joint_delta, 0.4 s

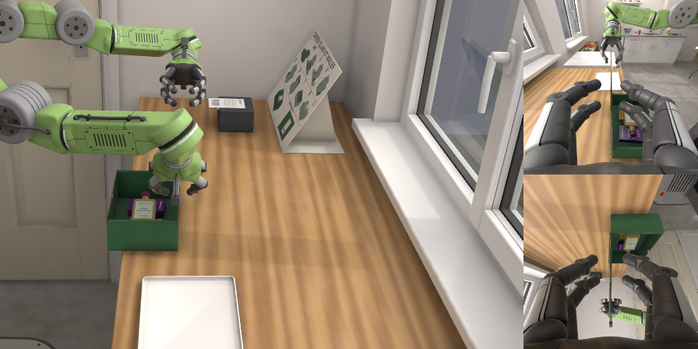R joints 19 12 55 31 96 -140 -136, 568 -198 229, 0 67 -75, -100 -1 -2, 34, tips 18 -26 147, 18 25 147, -18 25 147, -18 -25 147. L joints 21 17 54 11 127 -138 39, 570 136 288, 1 -98 -20, -100 -1 -1, 27, tips 18 21 146, 18 -22 147, -18 -23 146, -18 22 147. Torso joints 815. Base. Camera 598 -1522 954, 10 88 -47, 100 -7 7

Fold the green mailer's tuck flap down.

R500500500500500500500501t500500500i500500500m500500500r500500500 L465464510532468558474488t500493500i500507500m500506500r500491500 B500500500
